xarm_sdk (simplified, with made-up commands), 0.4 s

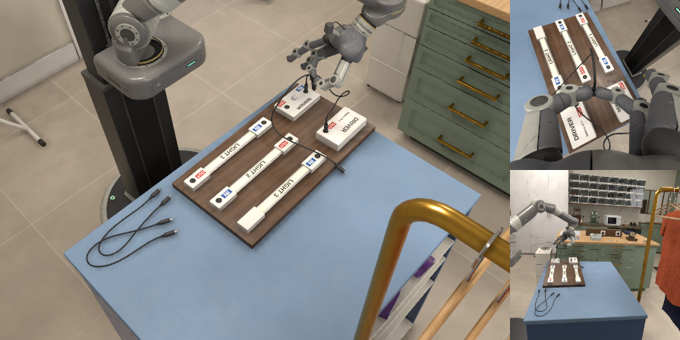R 520 230 1059, -29 -63 -72, -90 43 -1, 3, tips 0 -16 159, 30 94 177, 0 10 162, -30 94 177. Base. Camera 1172 -621 1988, -46 43 -77, 72 70 -3
arm.set_servo_cartesian([519.5, 230.5, 1058.7, -179.4, -43.7, -115.8])
arm.set_gripper_position(17)
arm.move_thumb(0.0, -16.1, 159.4)
arm.move_index(30.3, 93.8, 176.8)
arm.move_middle(0.0, 10.3, 162.0)
arm.move_ring(-30.3, 94.3, 176.7)
base.move(0.0, 0.0, 0.0)

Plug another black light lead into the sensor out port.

arm.set_servo_cartesian([440.4, 231.0, 1000.4, -179.4, -53.1, -105.9])
arm.set_gripper_position(0)
arm.move_thumb(0.0, 6.6, 143.1)
arm.move_index(30.3, 93.5, 176.7)
arm.move_middle(0.0, -23.9, 134.0)
arm.move_ring(-30.3, 93.4, 176.6)
base.move(0.1, 0.0, 0.0)
